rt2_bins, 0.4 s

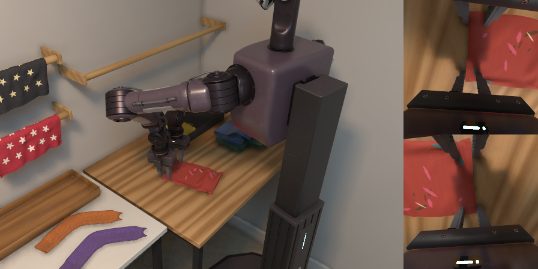R 461 93 814, -6 1 -100, 88 47 -5, 29. L 406 197 814, -2 -11 -99, -88 -48 7, 27. Base. Camera -626 895 1822, 63 -55 -54, -64 -77 3

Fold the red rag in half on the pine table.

0 128 128 128 128 128 128 205 128 128 128 128 128 128 202 128 128 128
